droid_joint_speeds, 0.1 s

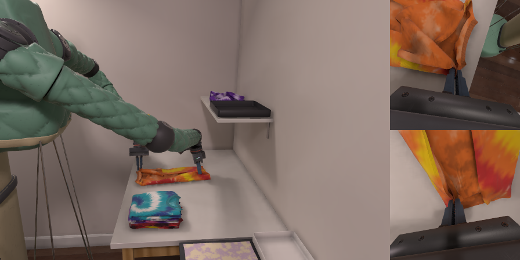R joints 55 -15 -88 49 -134 72 -106, 748 368 824, 18 0 -98, 7 100 1, 3. L joints 26 81 -78 110 86 -35 109, 418 497 808, 0 -38 -93, -100 -1 1, 5. Torso joints 920. Base. Camera 442 -1033 1472, 19 94 -27, 98 -19 2

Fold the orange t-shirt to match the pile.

[-0.02, -0.10, -0.01, -0.18, 0.01, -0.07, -0.05, 0.95, 0.00, 0.00, 0.00, 0.00, -0.01, 0.00, 0.01, 0.94, 0.000, 0.000, 0.000, 0.00]
